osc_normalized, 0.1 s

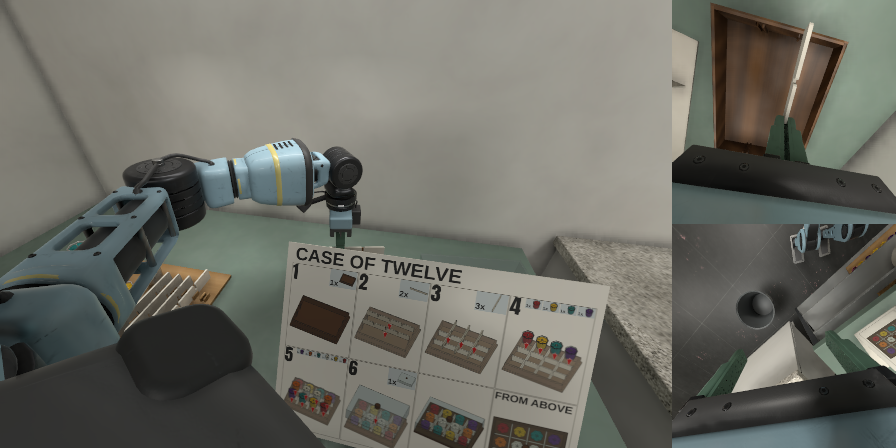R 330 -303 189, 0 1 -100, 0 100 1, 110. L 554 402 89, 0 -1 -100, 75 67 -1, 3. Base. Head 42 35. Camera 157 59 525, 61 55 -57, 67 -74 0

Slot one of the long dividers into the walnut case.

[0.000, 0.000, 0.000, 0.000, 0.000, 0.000, -1.00, 0.001, 0.000, -0.041, 0.000, 0.000, 0.000, 1.00, 0.000, 0.000, 0.000, 0.000, 0.000]
